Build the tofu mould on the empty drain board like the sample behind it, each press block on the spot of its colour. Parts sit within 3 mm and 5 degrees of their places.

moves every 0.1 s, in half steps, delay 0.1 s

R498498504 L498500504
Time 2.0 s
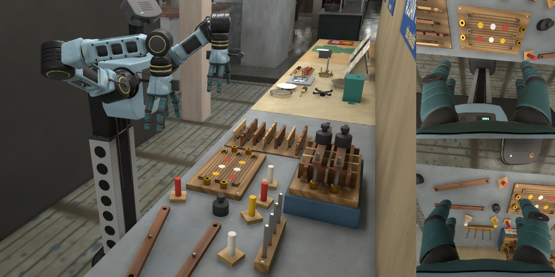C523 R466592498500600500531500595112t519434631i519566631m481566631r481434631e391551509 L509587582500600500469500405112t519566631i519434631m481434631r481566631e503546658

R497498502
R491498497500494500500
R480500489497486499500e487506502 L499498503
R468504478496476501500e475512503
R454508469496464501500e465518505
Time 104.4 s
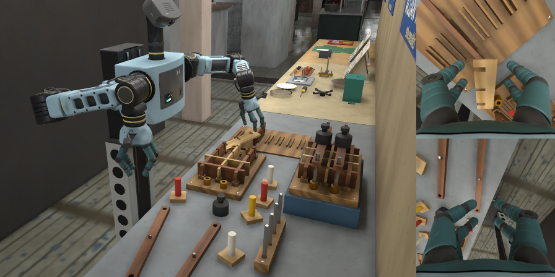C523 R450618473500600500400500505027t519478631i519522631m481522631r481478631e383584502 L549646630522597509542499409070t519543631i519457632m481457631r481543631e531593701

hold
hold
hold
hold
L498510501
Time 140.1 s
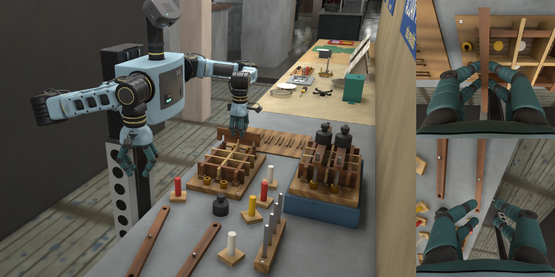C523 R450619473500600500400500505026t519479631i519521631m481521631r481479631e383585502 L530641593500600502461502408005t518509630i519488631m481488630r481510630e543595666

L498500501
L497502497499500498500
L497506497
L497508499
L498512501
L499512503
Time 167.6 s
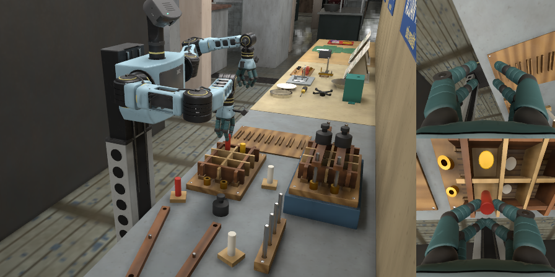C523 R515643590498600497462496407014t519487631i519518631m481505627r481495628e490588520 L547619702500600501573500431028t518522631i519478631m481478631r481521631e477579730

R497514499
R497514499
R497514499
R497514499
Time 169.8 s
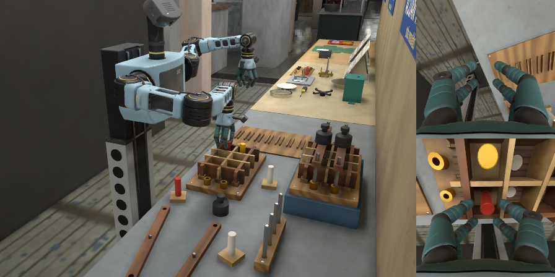C523 R515650590498600497462496407040t519473631i519529631m481523630r481477631e489592520 L547619702500600501573500431028t518522631i519478631m481478631r481521631e477579730

R497498499r500497500
R497488499
R499474498m500501500
R504456490
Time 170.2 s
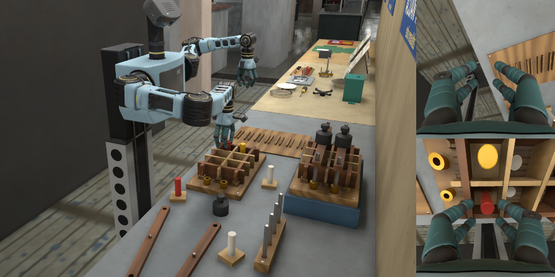C523 R516650590498600497462496407038t519473631i519528631m481526631r481473631e489591520 L547619702500600501573500431028t518522631i519478631m481478631r481521631e477579730

R514444477502498499500
R536444452502496499500
R558450428502494499500
R576464407502494499500
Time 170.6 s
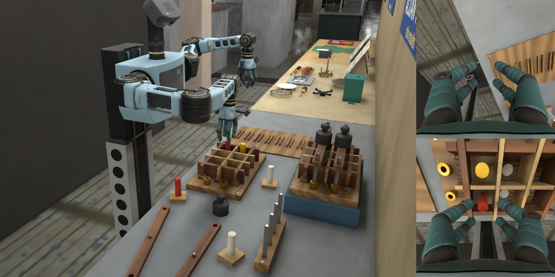C523 R518642587498600497463497407038t519473631i519528631m481527631r481473631e488588518 L547619702500600501573500431028t518522631i519478631m481478631r481521631e477579730

R584476395501492497500
R588486389503492497500
R589494387503492497500
R589500387503492497500
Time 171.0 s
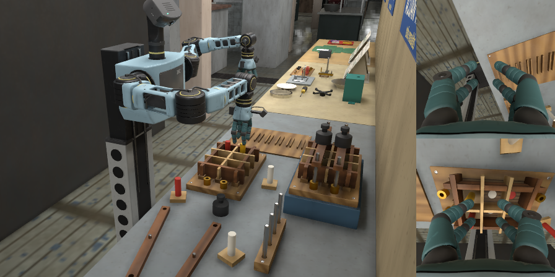C523 R531638572498600499467498406038t519473631i519528631m481527631r481473631e485586512 L547619702500600501573500431028t518522631i519478631m481478631r481521631e477579730

R587508387501492497500
R578516398501492497500
R567526413
R549536436500496496500
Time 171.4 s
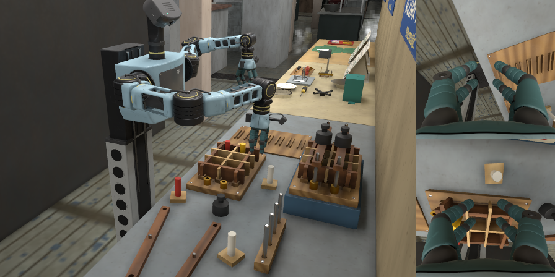C523 R546639552499600501471500404038t519473631i519528631m481527631r481473631e483587510 L547619702500600501573500431028t518522631i519478631m481478631r481521631e477579730

R530544459
R515544479498498496500
R505536491
hold
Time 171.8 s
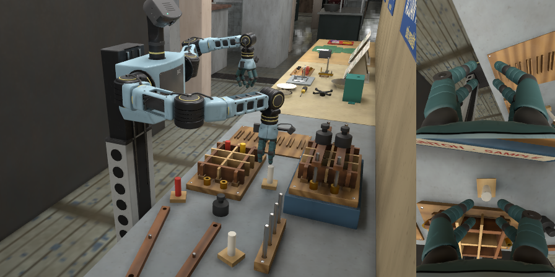C523 R552645546500600501473501404038t519473631i519528631m481527631r481473631e483589510 L547619702500600501573500431028t518522631i519478631m481478631r481521631e477579730

R497512499
hold
hold
hold
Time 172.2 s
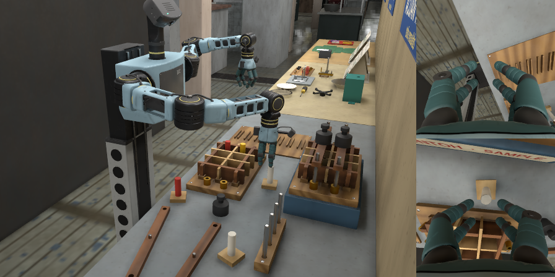C523 R552647546500600500473500404038t519473631i519528631m481527631r481473631e483590511 L547619702500600501573500431028t518522631i519478631m481478631r481521631e477579730

R497498499
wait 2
R497508499
R499518498
R499532498
R499538498
R497536499
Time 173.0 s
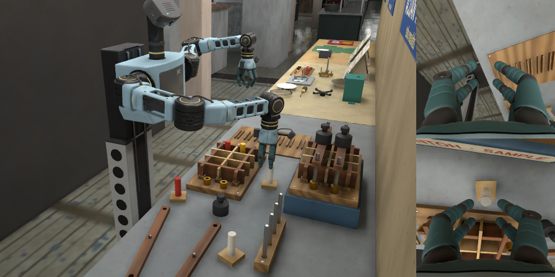C523 R552650546500600500473500404038t519473631i519528631m481527631r481473631e484592511 L547619702500600501573500431028t518522631i519478631m481478631r481521631e477579730

R497528499500500500500
R497518499
hold
R497502499
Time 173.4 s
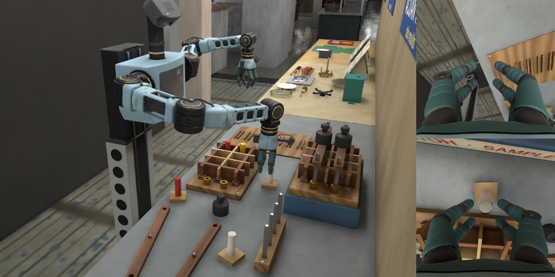C523 R552655546500600500473500404038t519473631i519528631m481527631r481473631e484594511 L547619702500600501573500431028t518522631i519478631m481478631r481521631e477579730

hold
hold
Rt499512500i500488500m500488500r500511500
hold
Rt500512500i500487500m500488500r500511500
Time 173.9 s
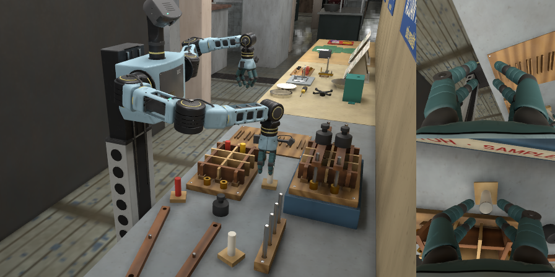C523 R552655546500600500473500404034t519475631i519526631m481525631r481475631e484594511 L547619702500600501573500431028t518522631i519478631m481478631r481521631e477579730

Rt500505500i500494500m500495500r500510501
Rt500499500i500500499m500495500r500504500
Rt500499499m500496500r500505500
Rt500511496i500483494m500487495r500512495
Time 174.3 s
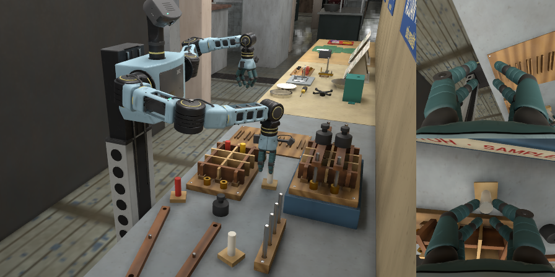C523 R552655546500600500473500404018t519484632i519518632m481515631r481486631e484594511 L547619702500600501573500431028t518522631i519478631m481478631r481521631e477579730

Rt500521491i500469486m500476487r500524487
Rt500527486i500461477m500469478r500531478
Rm500474482r500526482
R497492499
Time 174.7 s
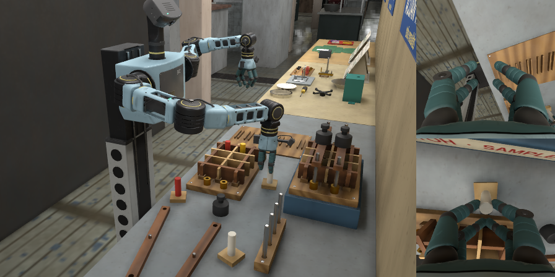C523 R552655545500600500473500404014t519485631i519516631m481505628r481495628e484594511 L547619702500600501573500431028t518522631i519478631m481478631r481521631e477579730

R497480499t500525487
R497454499
R494420500
R488392507500502500500
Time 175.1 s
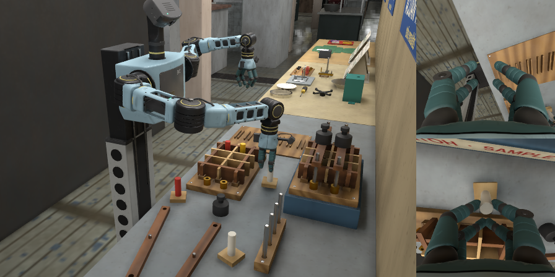C523 R552653546500600500473500404014t519486630i519516631m481505628r481495628e484593511 L547619702500600501573500431028t518522631i519478631m481478631r481521631e477579730

R477372516
R460372528499504503500
R441384545499506503500
R421412559499510503500
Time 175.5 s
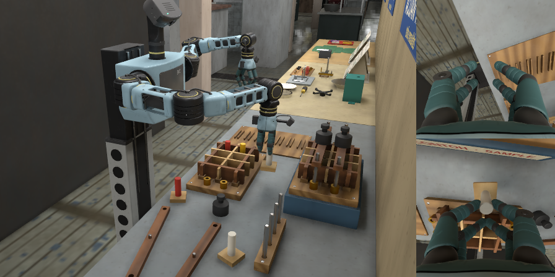C523 R550635548500600500472500404014t519486630i519516631m481505628r481495628e483585510 L547619702500600501573500431028t518522631i519478631m481478631r481521631e477579730

R403446573498512501500e486470487
R393478580499514503500
R391504581499514503500
R406526570499512503500
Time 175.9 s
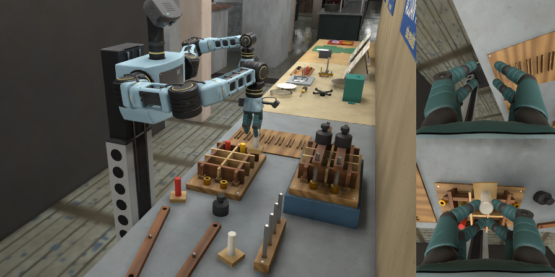C523 R539624557500600499467499406014t519486630i519516631m481505628r481495628e480580507 L547619702500600501573500431028t518522631i519478631m481478631r481521631e477579730

R430544551499508503500
R455550532
R474546515
R488532507
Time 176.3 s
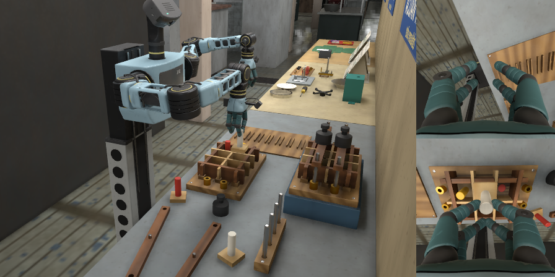C523 R525629567500600498461498408014t519486630i519516631m481505628r481495628e480581507 L547619702500600501573500432028t518522631i519478631m481478631r481521631e477579730

R494518502
hold
hold
hold
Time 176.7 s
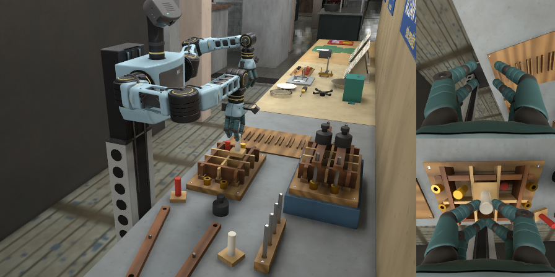C523 R524633568499600498461498408014t519486630i519516631m481505628r481495628e480583507 L547619702500600501573500431028t518522631i519478631m481478631r481521631e477579730

hold
R497500497
R498502496
R500504496501500502500
R501508497
R499512498
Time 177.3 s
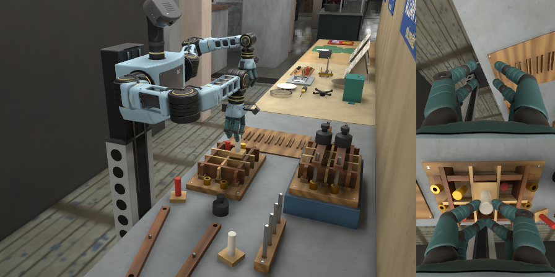C523 R524634568499600498461498408014t519486630i519516631m481505628r481495628e480584507 L547619702500600501573500431028t518522631i519478631m481478631r481521631e477579730

R497514499
R497514499
R497514499
R497514499499500498500
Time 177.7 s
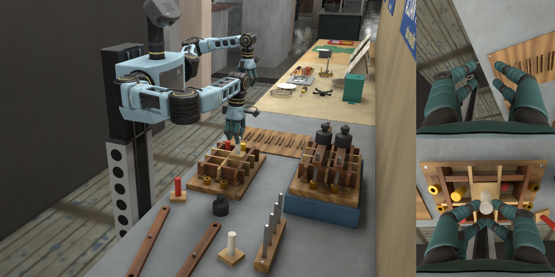C523 R524636568498600498461498408014t519486630i519516631m481505628r481495628e480585507 L547619702500600501573500431028t518522631i519478631m481478631r481521631e477579730

R497514499
R497514499
R497514499
R497514499
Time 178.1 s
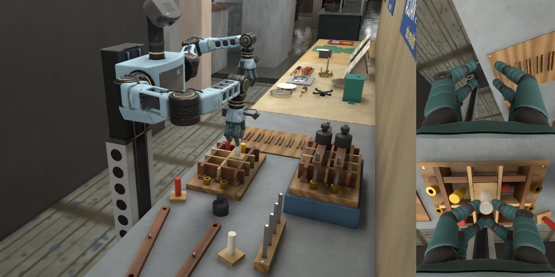C523 R524639568498600498461497408014t519486630i519516631m481505628r481495628e480586507 L547619702500600501573500431028t518522631i519478631m481478631r481521631e477579730

R497514499
R497514499
R497514499
R497514499
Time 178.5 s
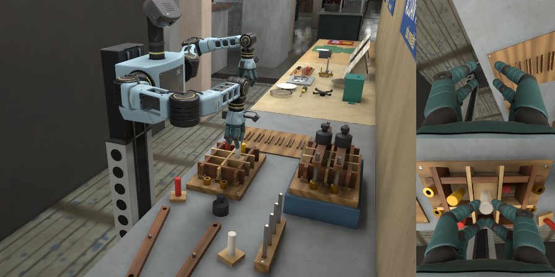C523 R524641568498600498461497408014t519486630i519516631m481505628r481495628e480587507 L547619702500600501573500431028t518522631i519478631m481478631r481521631e477579730

R497514499
R497514499
R497514499
R497514499
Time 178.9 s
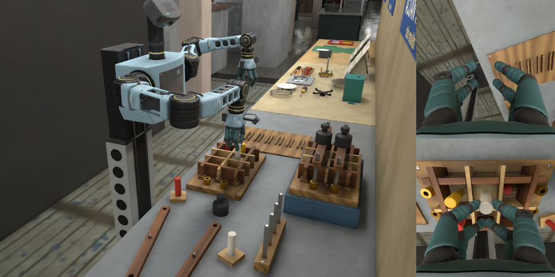C523 R524643568498600498461497408014t519486630i519516631m481505628r481495628e480588507 L547619702500600501573500431028t518522631i519478631m481478631r481521631e477579730

R496514500
R496514500
R496514500
R497514499
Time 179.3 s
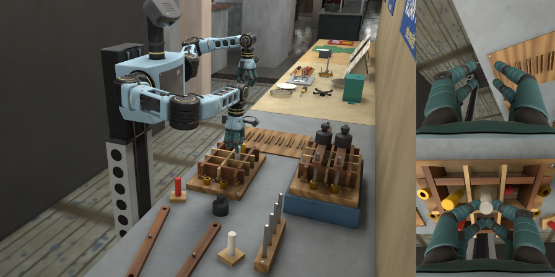C523 R524646568498600498461497408014t519486630i519516631m481505628r481495628e480589507 L547619702500600501573500431028t518522631i519478631m481478631r481521631e477579730

R497514499
R499514498
R497514499
R497512499
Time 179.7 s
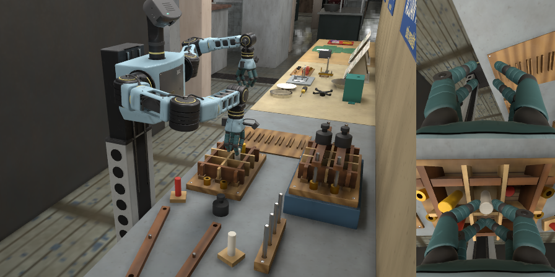C523 R524648568498600498461497408014t519486630i519516631m481505628r481495628e480590507 L547619702500600501573500431028t518522631i519478631m481478631r481521631e477579730

hold
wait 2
R497502499t500513495i500479490m500486492r500513492
Rt499500500i500499500m500499500r500499500
Rt500498500i500502500m500502500r500498500
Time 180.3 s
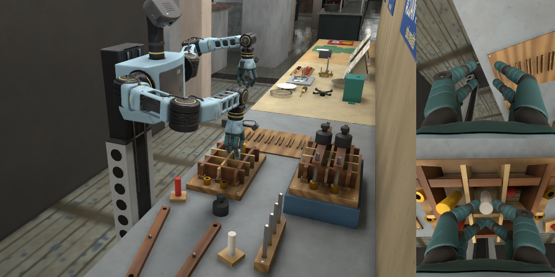C523 R524649568499600498461497408014t519486630i519516631m481505628r481495628e480591507 L547619702500600501573500431028t518522631i519478631m481478631r481521631e477579730

Rt500496500i500504500m500504500r500497500
Rt500490500i500509499m500514501r500487501
Rt500486500i500511499m500517502r500484502
Rt500492500i500506499m500515502r500485502
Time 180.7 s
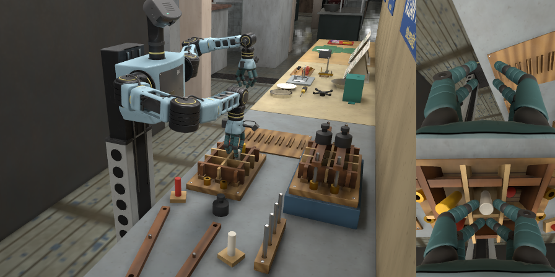C523 R524650568499600498461497408025t518480631i519521631m481510628r481490629e480591507 L547619702500600501573500431028t518522631i519478631m481478631r481521631e477579730

Rt500498500i500502500m500510501r500490501
Rm500506501r500494501
hold
R497492499
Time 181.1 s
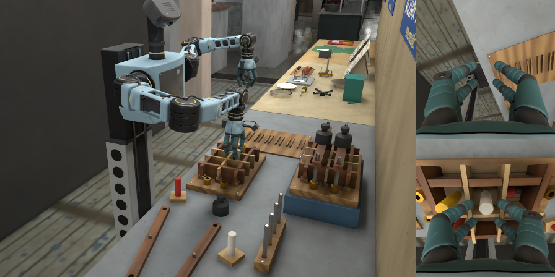C523 R524650568499600498461497408038t518473631i519527631m481525630r481475630e480591507 L547619702500600501573500431028t518522631i519478631m481478631r481521631e477579730

R497480499
R497462493
R496442480500502500500
R493434453500504500500
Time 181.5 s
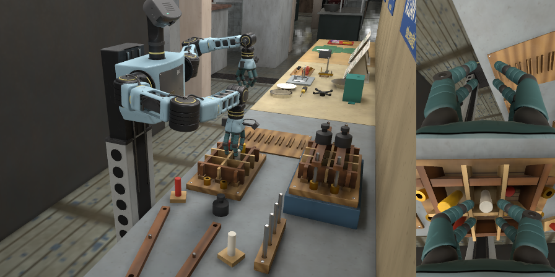C523 R524647568499600498461498408038t518473631i519527631m481527631r481473631e480590507 L547619702500600501573500431028t518522631i519478631m481478631r481521631e477579730

R489436418500508500500
R485448387502510499500
R483462366502512499500
R483474357500514500500
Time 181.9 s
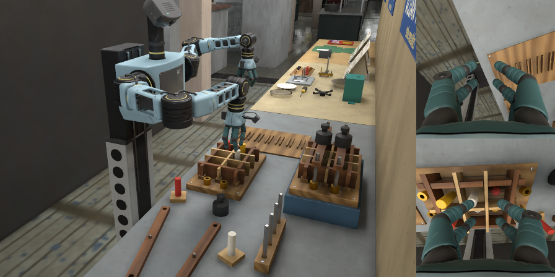C523 R523638558499600498458498409038t518473631i519527631m481527631r481473631e473586500 L547619702500600501573500431028t518522631i519478631m481478631r481521631e477579730

R482484354500514500500
R482492354500514500500
R481496352500514500500e412498461
R480498350498514501500e420498469
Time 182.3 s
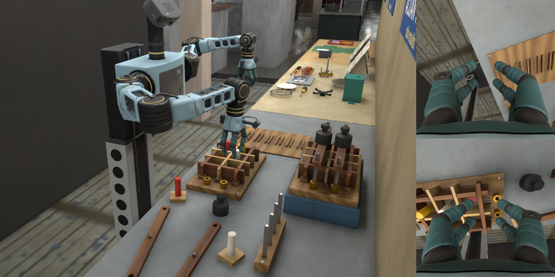C523 R521634535499600500451499413038t518473631i519527631m481527631r481473631e459585491 L547619702500600501573500431028t518522631i519478631m481478631r481521631e477579730

R482500349497514499500e425498475
R482500349499514498500e431498481
R480500350499514498500
R480500350500514500500
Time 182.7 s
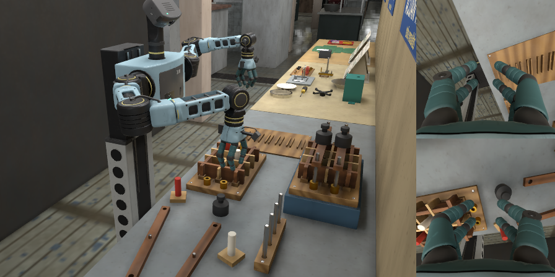C523 R518634514499600500446499416038t518473631i519527631m481527631r481473631e446585486 L547619702500600501573500431028t518522631i519478631m481478631r481521631e477579730

R480500350498514501500
R483500351498514501500
R483500351497514499500
R481502352499512498500
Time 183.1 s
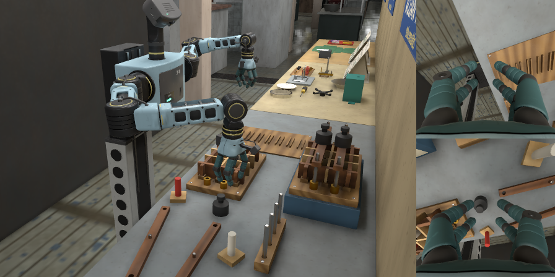C523 R515634488499600500439500421038t518473631i519527631m481527631r481473631e439585485 L547619702500600501573500431028t518522631i519478631m481478631r481521631e477579730

R481506352499512498500
R482516360499512498500
R485530372497512499500
R488546399497510499500
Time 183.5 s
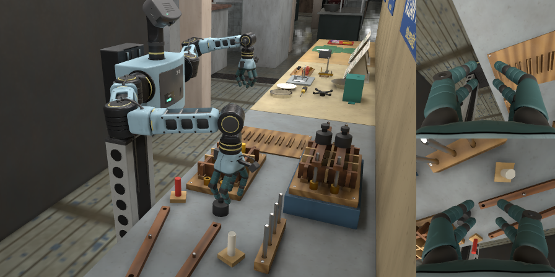C523 R513635464500600501433501425038t518473631i519527631m481527631r481473631e439586485 L547618702500600501573500431028t518522631i519478631m481478631r481521631e477579730

R491558432
R494558461
R497550484
R500534494
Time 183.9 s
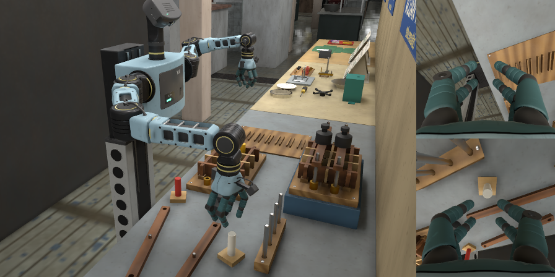C523 R511642452500600501430501428038t518473631i519527631m481527631r481473631e443588485 L547618702500600501573500431028t518522631i519478631m481478631r481521631e477579730

hold
hold
hold
hold
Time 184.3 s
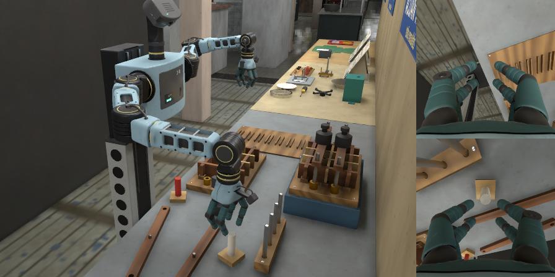C523 R511647450500600501430501428038t518473631i519527631m481527631r481473631e443590486 L547618702500600501573500431028t518522631i519478631m481478631r481521631e477579730

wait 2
R499508503500502500500
R501518502
R501532502498502501500
R500540500
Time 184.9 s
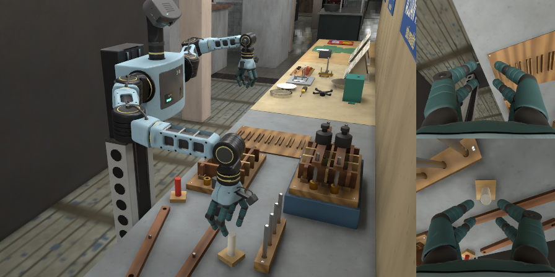C523 R511649450500600500430500429038t518473631i519527631m481527631r481473631e444590486 L547619702500600501573500431028t518522631i519478631m481478631r481521631e477579730

R498536501
R498528501
R498516501
hold
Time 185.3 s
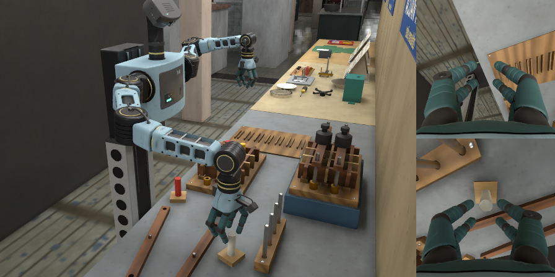C523 R512654450500600500429500429038t518473631i519527631m481527631r481473631e444592486 L547619702500600501573500431028t518522631i519478631m481478631r481521631e477579730

hold
hold
hold
Rt500511500i500488500m500489500r500512500
hold
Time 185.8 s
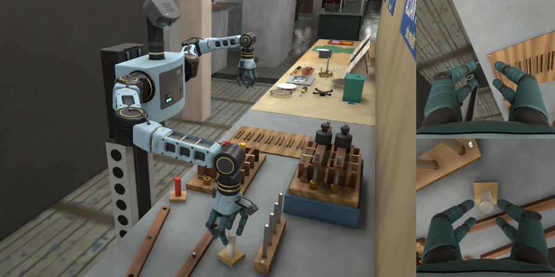C523 R512655450500600500429500429038t518473631i519527631m481527631r481473631e444592486 L547619702500600501573500431028t518522631i519478631m481478631r481521631e477579730

Rt500512500i500488500m500488500r500512500
Rt500502499i500496499m500497499r500503499
Rt500510496i500483493m500485494r500515494
Rt500518491i500470484m500474485r500526485
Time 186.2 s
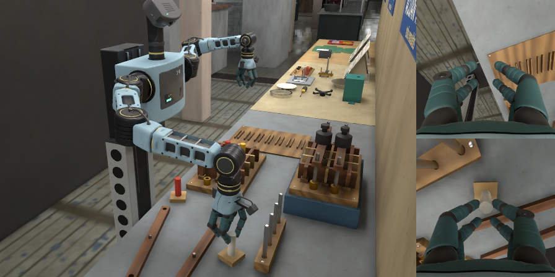C523 R512655450500600500429500429019t518483631i519518632m481515631r481485631e444592486 L547619702500600501573500431028t518522631i519478631m481478631r481521631e477579730

Rt500523488i500465479m500469481r500531481
Rm500478486r500522486
R498492501t500523489i500465479m500477486r500523486
R498480501
